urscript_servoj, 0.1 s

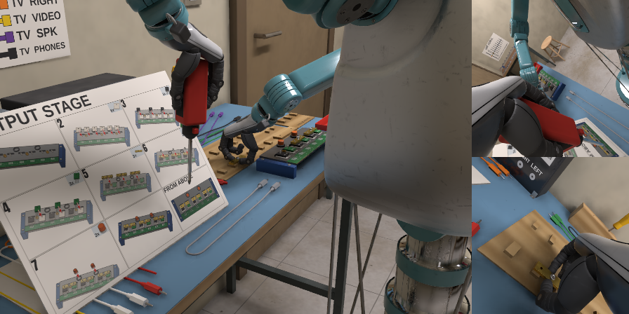R joints 68 4 -102 75 24 -55 77, 502 68 3, 5 1 -100, 93 36 5, 4, tips 18 32 107, 18 58 109, 7 43 74. L joints 45 111 -49 140 124 -43 -65, 287 303 247, 17 3 -99, -18 98 0, 35, tips 2 -13 123, 22 -61 125, 3 -66 126. Torso joints 343. Base. Camera -370 697 453, 75 -54 -37, -59 -81 -1
servoj([1.1814, 0.0718, -1.7750, 1.3051, 0.4130, -0.9531, 1.3397]) # right
rq_move(245) # right
set_thumb([0.018, 0.032, 0.107]) # right
set_index([0.018, 0.058, 0.109]) # right
set_middle([0.007, 0.043, 0.074]) # right
servoj([0.7917, 1.9363, -0.8590, 2.4434, 2.1604, -0.7562, -1.1308]) # left
rq_move(162) # left
set_thumb([0.002, -0.013, 0.123]) # left
set_index([0.022, -0.061, 0.125]) # left
set_middle([0.003, -0.066, 0.126]) # left
set_torso([0.343])
set_base([0.000, 0.000, 0.0000])

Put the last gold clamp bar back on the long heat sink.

rq_move(255) # right
set_thumb([0.019, 0.036, 0.104]) # right
set_index([0.019, 0.054, 0.106]) # right
set_middle([0.007, 0.043, 0.071]) # right
servoj([0.7925, 1.9376, -0.8556, 2.4451, 2.1607, -0.7575, -1.1278]) # left
rq_move(202) # left
set_thumb([0.007, -0.039, 0.119]) # left
set_index([0.021, -0.049, 0.120]) # left
set_middle([0.003, -0.057, 0.122]) # left
set_base([0.000, 0.000, 0.0001])
